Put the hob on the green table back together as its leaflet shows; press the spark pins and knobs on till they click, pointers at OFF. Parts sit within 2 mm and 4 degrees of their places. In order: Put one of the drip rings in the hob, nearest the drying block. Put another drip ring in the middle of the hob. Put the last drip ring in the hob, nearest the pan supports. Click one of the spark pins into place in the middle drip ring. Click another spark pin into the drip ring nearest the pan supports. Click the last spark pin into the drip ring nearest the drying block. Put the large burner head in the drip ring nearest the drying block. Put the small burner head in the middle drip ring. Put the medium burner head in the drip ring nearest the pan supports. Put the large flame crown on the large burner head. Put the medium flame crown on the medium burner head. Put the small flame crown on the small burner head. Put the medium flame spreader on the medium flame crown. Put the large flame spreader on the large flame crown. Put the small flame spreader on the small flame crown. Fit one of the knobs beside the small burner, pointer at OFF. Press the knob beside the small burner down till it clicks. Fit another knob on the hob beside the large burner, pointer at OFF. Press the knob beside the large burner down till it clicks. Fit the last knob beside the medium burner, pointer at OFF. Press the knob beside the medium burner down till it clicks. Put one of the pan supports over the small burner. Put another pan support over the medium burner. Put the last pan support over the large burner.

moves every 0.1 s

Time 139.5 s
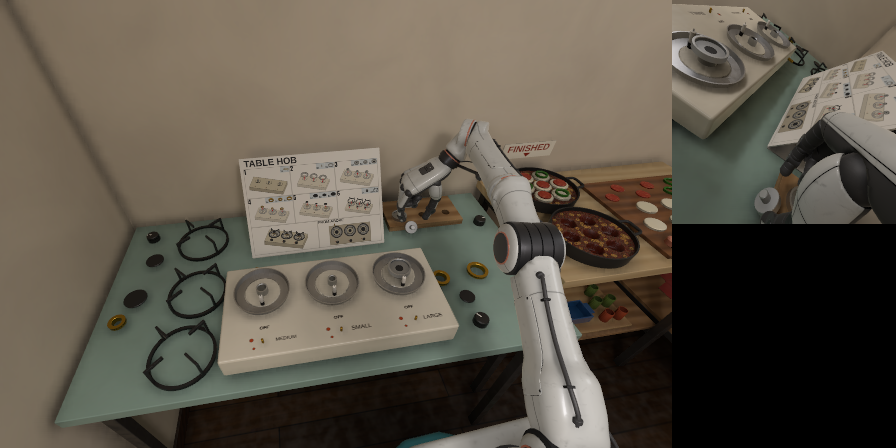C543 R563673450499600500401499484033t522529677i521604678m509562606r486557594l470555585e592614358

R500513501
R500519501501500499500
R500519501
R500515500
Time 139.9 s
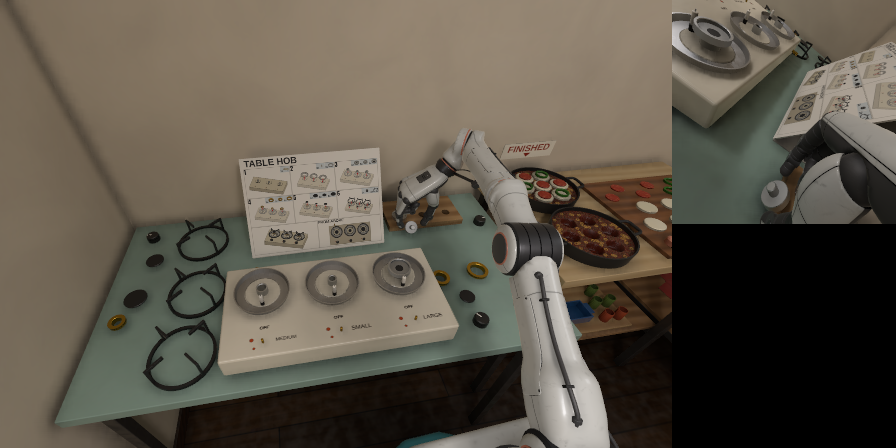C543 R563681451500600500401500484033t522529677i521604678m509562606r486557594l470555585e592615358

R500511499
R500507499500500501500
R500505500
R501504500
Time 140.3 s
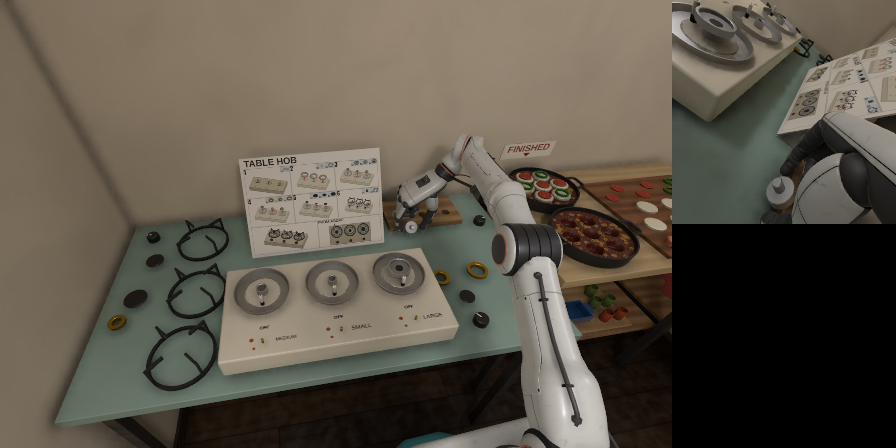C543 R563685451500600500401500484033t522529677i521604678m509562606r486557594l470555585e592616358

R500501499
hold
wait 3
R500498499
hold
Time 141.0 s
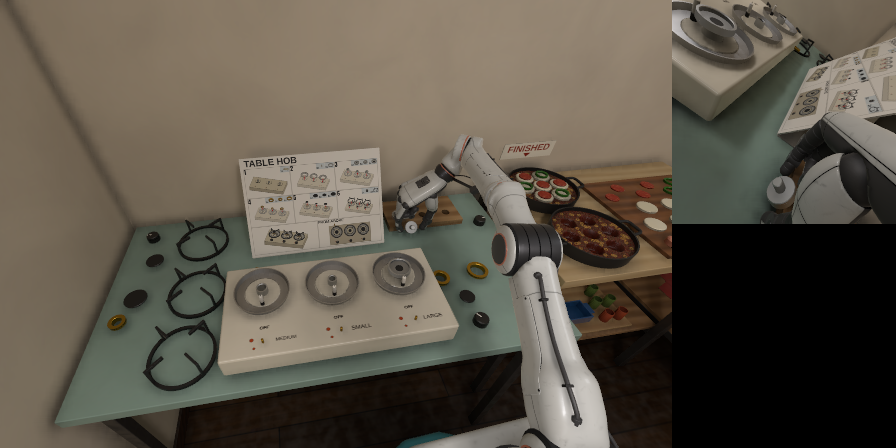C543 R563685451500600500401500484033t522529677i521604678m509562606r486557594l470555585e592616358

hold
hold
Rt500505500i500495500
hold
Rt500505500i500495500
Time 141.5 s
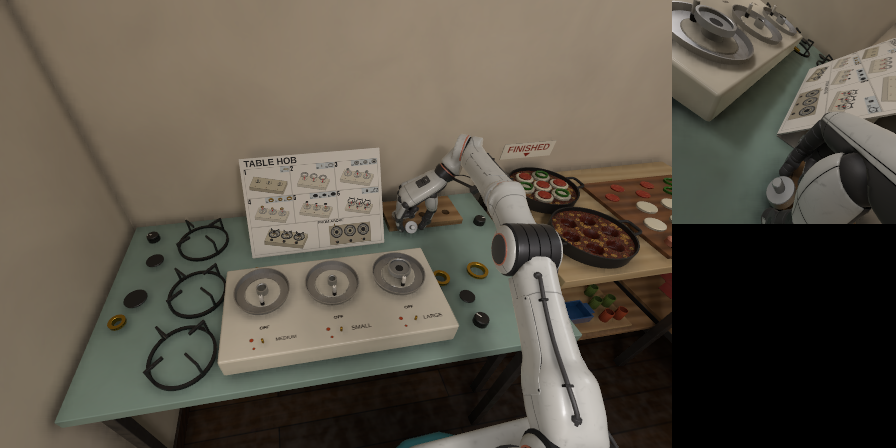C543 R563685451500600500401500484026t522533677i521600678m509562606r486557594l470555585e592616358

Rt500504500i500495500
Rt500504500i500495500
Rt500504500i500495500
Rt499500500i500499500
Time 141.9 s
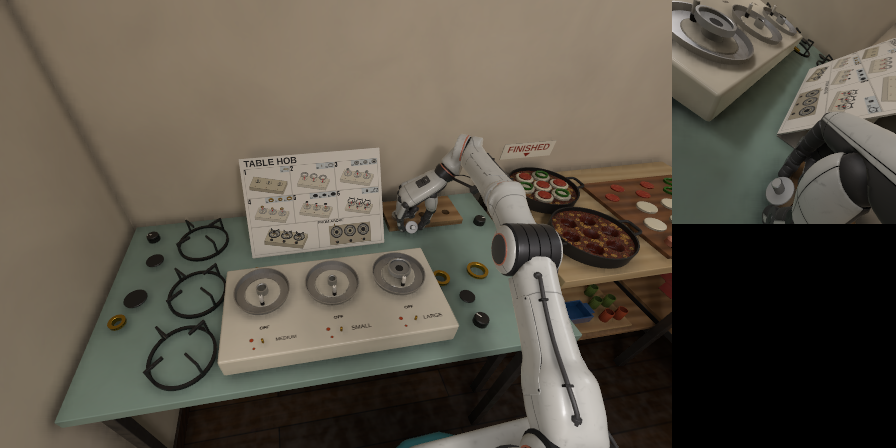C543 R563685451500600500401500484021t522537677i522596678m509562606r486557594l470555585e592616358

Rt500505499i501494499m500500498r500500498l500500499
Rt500511497i501489497m500499495r500500496l500500496
Rt501515496i501486496r500500496l501500496
Rm500500495r500500496l501501496
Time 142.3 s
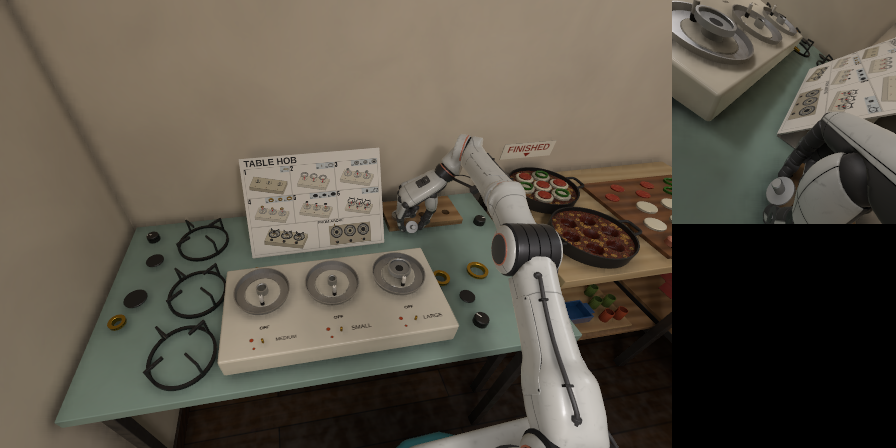C543 R563685451500600500401500484019t521538676i521595678m509561601r486557590l470555581e592616358

Rt502515497i502486497m500500495r500500496l501501496
Rt501515497m500500496r500501496
Rm500500496r500501496l500501497
Rm500500496r500501496l500501497
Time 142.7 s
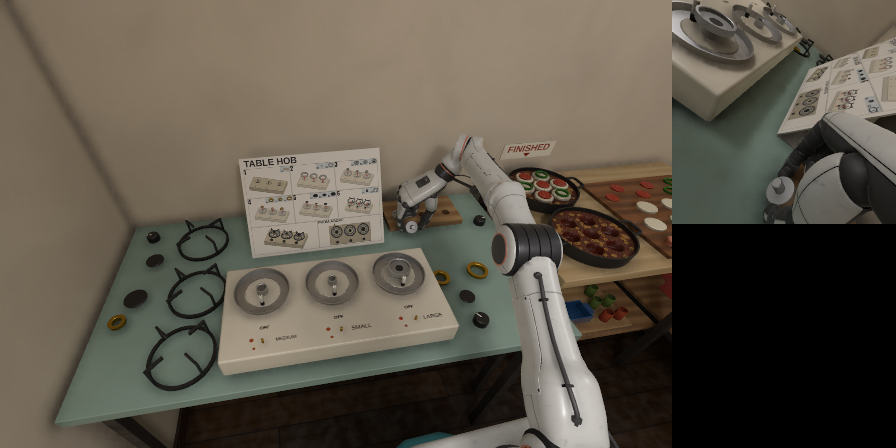C543 R563685451500600500401500484019t521538676i522595678m509562595r486557585l470557576e592616358

Rm500500496r500501496l500501497
Rm500501496r500501497l500501497
hold
Rm500502498r499502498l500501498
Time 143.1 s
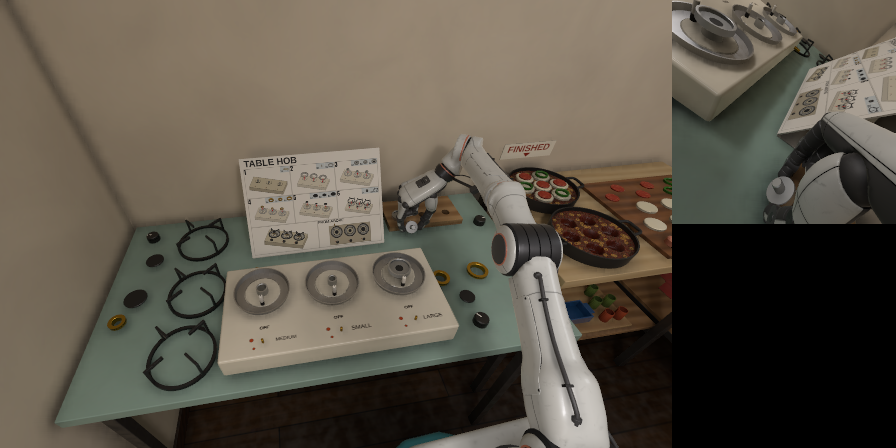C543 R563685451500600500401500484019t521538676i522595678m509563590r486558581l469558573e592616358

R500495499
R500489499
R500484498501502500500t502514497r500502499
R500481498502505500500
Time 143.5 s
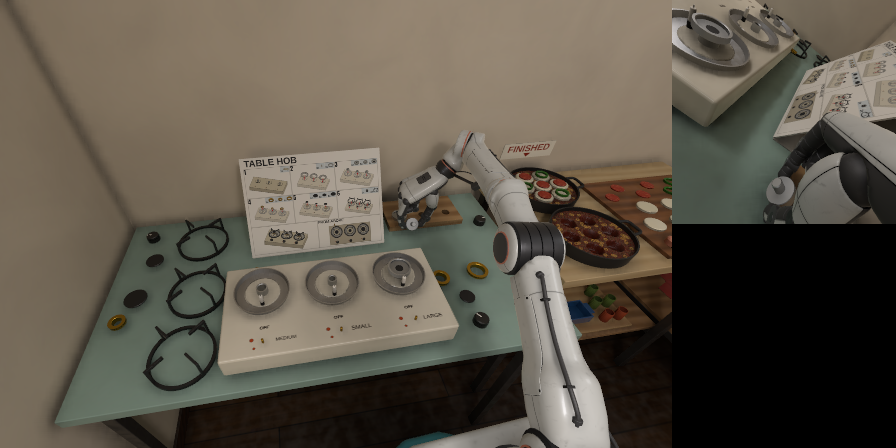C543 R563680451500600501401500486020t522538676i522595678m509564589r486561580l469559572e592614358

R501480497504508500500
R503481497507512500500
R505483495508515500500
R507484493509517500500
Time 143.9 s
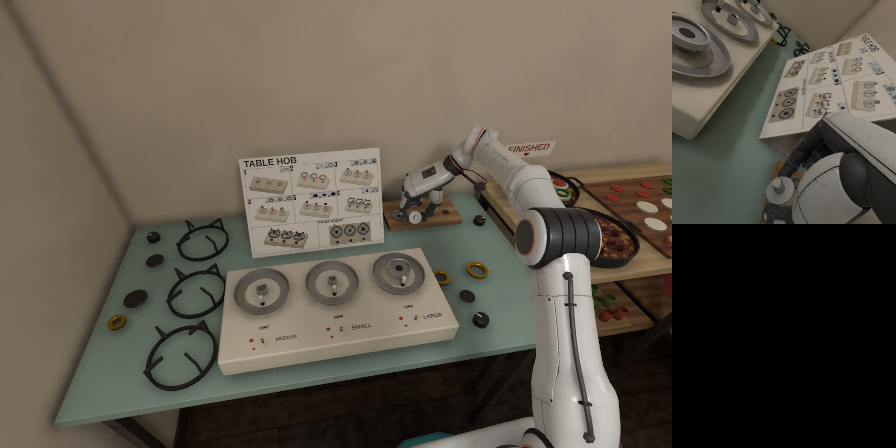C543 R564673450501600510400501505020t522538676i522595678m509564589r486561579l469559572e592597347

R509487493509517500500
R510488493509517499500
R511490493509517498500
R511491492509517497500
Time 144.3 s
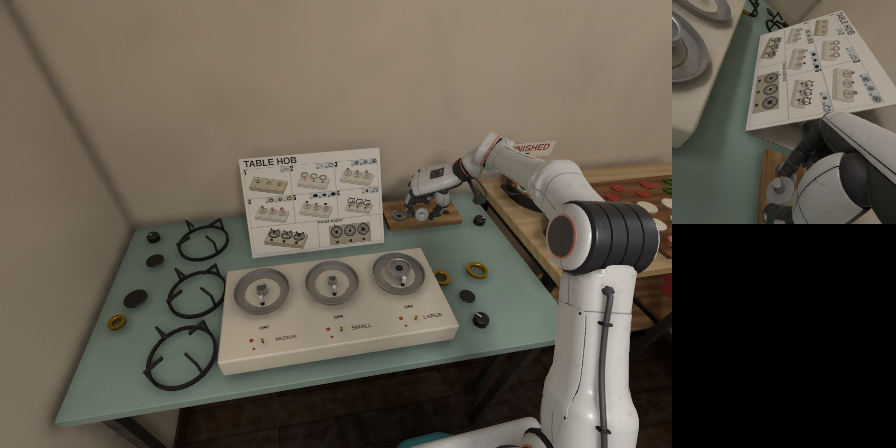C543 R569669448507597521405500531020t522538676i522595678m509564589r486561579l469559572e592581331

R511493492509517497500
R510494493509517496500
R510495493508517495500
R509495493508517495500
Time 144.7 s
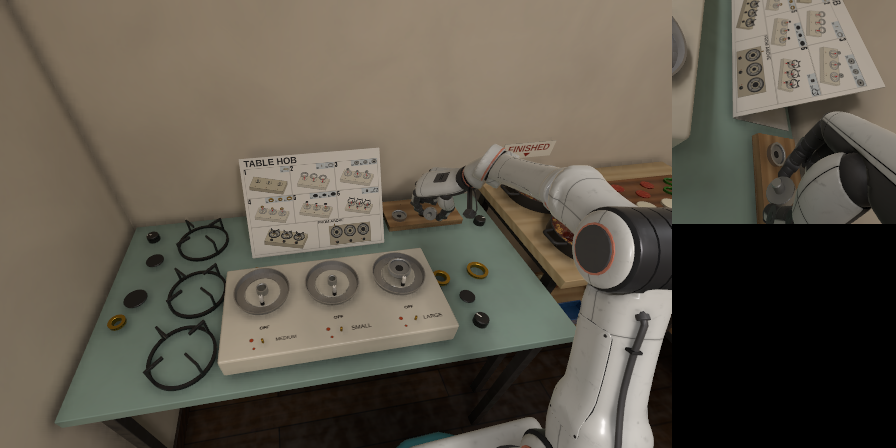C543 R574667446519594529416500555020t522538676i522595678m509564589r486561579l469559572e590572317

R510496493507517495500
R510497494506517494500
R508497495506515494500
R506497496505512494500
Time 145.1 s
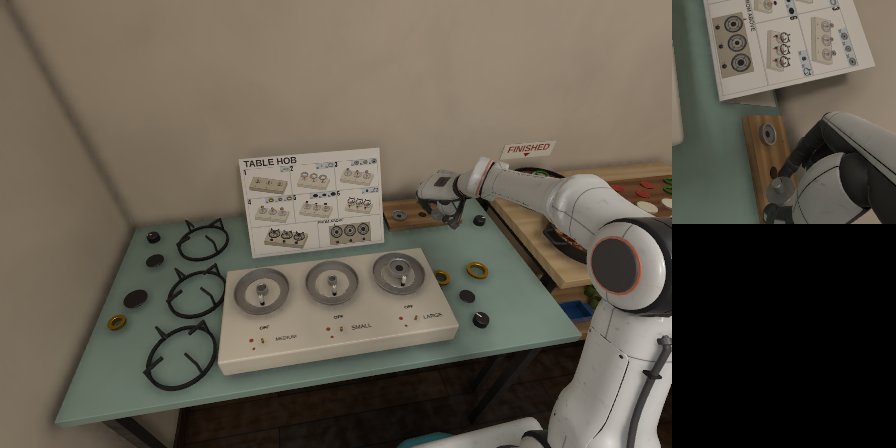C543 R579666444533589531432500573020t522538676i522595678m509564589r486561579l469559572e587568308

R505497496504510495500
R505498497503509496500
R505498497503509496500
R505498498503509495500
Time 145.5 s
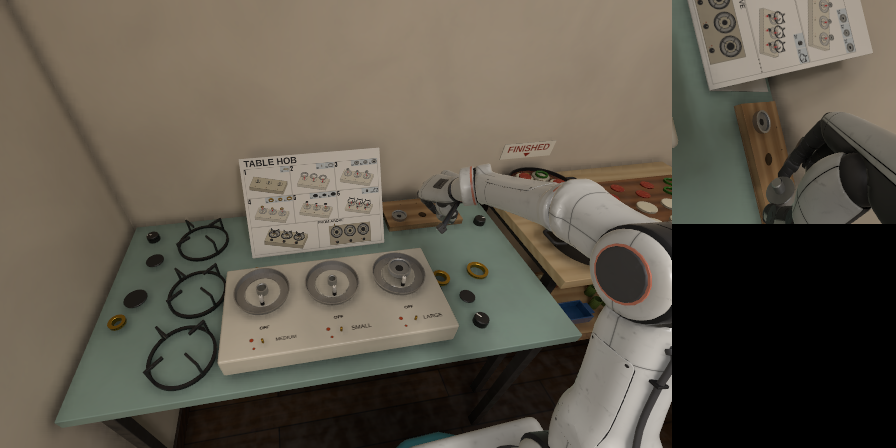C543 R582665443542586529443500582020t522538676i522595678m509564589r486561579l469559572e586567304

R505499497502508495500
R505499497502508496500
R506498497503510495500
R506498498503511494500
